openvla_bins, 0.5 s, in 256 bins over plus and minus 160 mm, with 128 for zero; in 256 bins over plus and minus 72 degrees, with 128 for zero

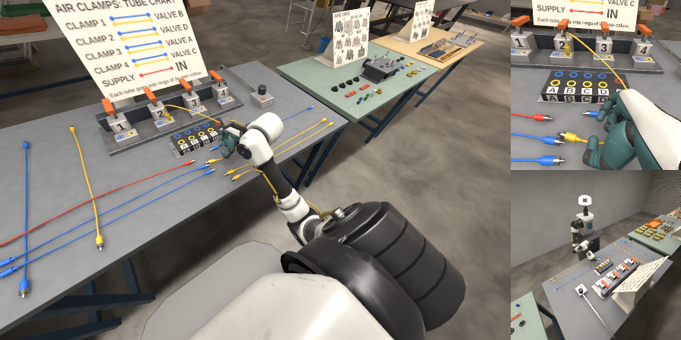R -122 -70 605, -54 61 58, -32 -78 53, 13, tips 17 27 106, 17 67 108, 6 43 74, -10 40 66, -21 39 59. Base. Camera 504, 6 -58 -82

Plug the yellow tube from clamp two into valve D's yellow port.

135 132 128 128 129 125 35 128 128 128 128 128 128 128 128 128 128 128 128 128 128 128 128 128 128
